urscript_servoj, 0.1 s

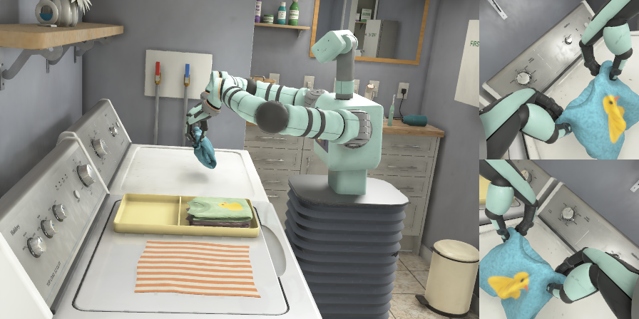R joints 88 52 -61 101 101 -90 89, 529 -71 138, -15 17 -97, 98 17 -12, 7, tips 14 31 104, 17 51 105, 3 50 105. L joints 93 49 -67 99 100 -87 93, 528 44 138, -14 -17 -98, -98 16 11, 5, tips 14 -32 103, 18 -50 105, 4 -50 105. Torso joints 269. Base. Camera 566 1735 529, -10 -96 -26, -99 9 8
servoj([1.5321, 0.9099, -1.0663, 1.7567, 1.7597, -1.5637, 1.5618]) # right
rq_move(233) # right
set_thumb([0.014, 0.031, 0.104]) # right
set_index([0.017, 0.051, 0.105]) # right
set_middle([0.003, 0.050, 0.105]) # right
servoj([1.6227, 0.8615, -1.1695, 1.7323, 1.7472, -1.5140, 1.6188]) # left
rq_move(238) # left
set_thumb([0.014, -0.032, 0.103]) # left
set_index([0.018, -0.050, 0.105]) # left
set_middle([0.004, -0.050, 0.105]) # left
set_torso([0.269])
set_base([0.000, 0.000, 0.0000])

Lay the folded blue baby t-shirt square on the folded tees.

servoj([1.5795, 0.9362, -1.0691, 1.7910, 1.8588, -1.6147, 1.5982]) # right
rq_move(255) # right
set_thumb([0.014, 0.044, 0.098]) # right
set_index([0.017, 0.042, 0.101]) # right
set_middle([0.003, 0.046, 0.103]) # right
servoj([1.6679, 0.8875, -1.1686, 1.7667, 1.8461, -1.5601, 1.6573]) # left
rq_move(255) # left
set_thumb([0.014, -0.044, 0.098]) # left
set_index([0.017, -0.041, 0.102]) # left
set_middle([0.004, -0.046, 0.103]) # left
